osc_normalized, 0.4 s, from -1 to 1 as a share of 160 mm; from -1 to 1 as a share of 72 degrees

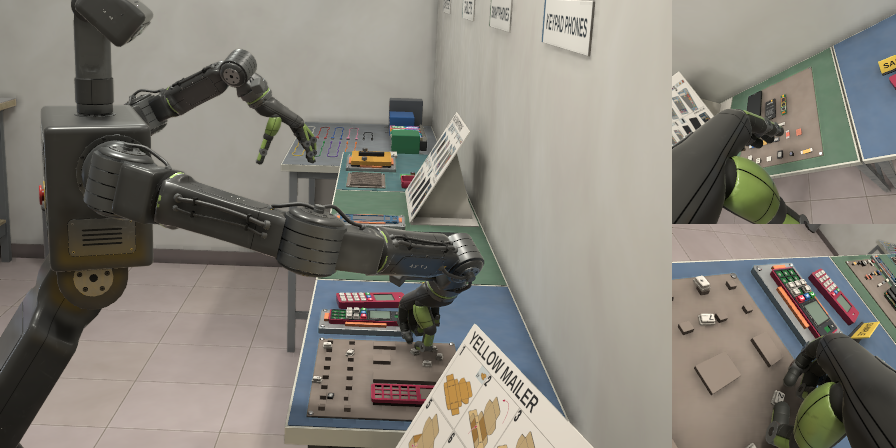R 543 -228 894, 0 0 -100, -9 100 0, 8, tips 17 30 106, 18 64 107, 6 44 74, -10 41 66, -21 39 60. L 448 305 1145, 0 0 -100, -100 0 0, 96, tips 15 12 123, 21 -106 124, 4 -106 125, -13 -107 122, -28 -104 102. Base. Camera -83 -1639 1505, 31 92 -24, 95 -31 3

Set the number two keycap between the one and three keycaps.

[0.007, 0.004, -0.054, 0.000, 0.000, 0.000, 0.82, 0.000, 0.000, 0.000, 0.000, 0.000, 0.000, 0.000, 0.000, 0.000, 0.000, 0.000, 0.000, 0.000, 0.000, 0.000, 0.000, 0.000, 0.000, 0.000, 0.000, 0.000, -1.00, 0.000, 0.000, 0.000, 0.000, 0.000, 0.000, 0.000, 0.000, 0.000, 0.000, 0.000, 0.000, 0.000, 0.000, 0.000, 0.000, 0.000, 0.000]
